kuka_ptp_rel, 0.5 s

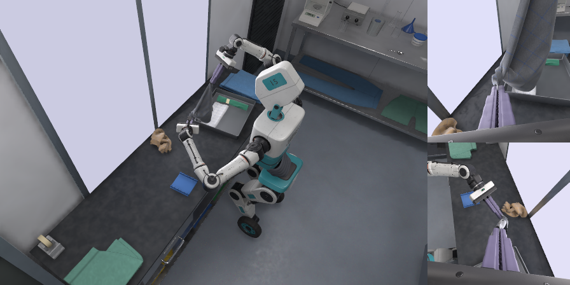R joints 139 3 -93 46 139 -90 -15, 466 84 500, 18 52 -84, 94 -33 0, 2. L joints 65 77 -54 107 124 -49 -40, 524 223 243, 47 -76 -45, -85 -53 1, 2. Torso joints 253. Base. Camera -290 1231 1639, 33 -53 -78, -81 -58 6

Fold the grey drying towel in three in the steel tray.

R: PTP_REL {A1 0.00, A2 -0.05, A3 0.00, A4 -0.10, A5 0.01, A6 -0.04, A7 -0.03}
R: GRIP(1.1)
L: PTP_REL {A1 -0.94, A2 -1.62, A3 -1.09, A4 1.33, A5 -3.29, A6 3.66, A7 2.49}
L: GRIP(16.9)
